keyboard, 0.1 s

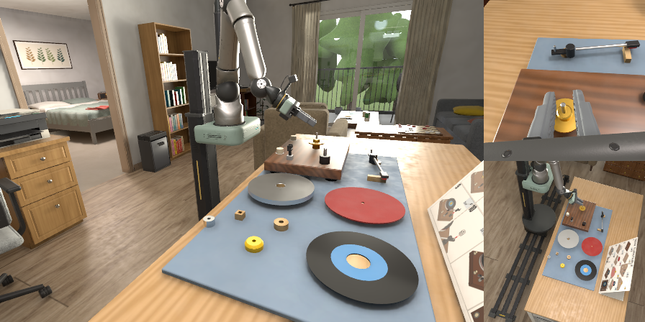R 244 190 925, 80 56 -22, -27 0 -96, 19. Base. Camera 343, -1 33 94, 100 4 0

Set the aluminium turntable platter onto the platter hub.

> a8 r4 s5 k3 j1 z6
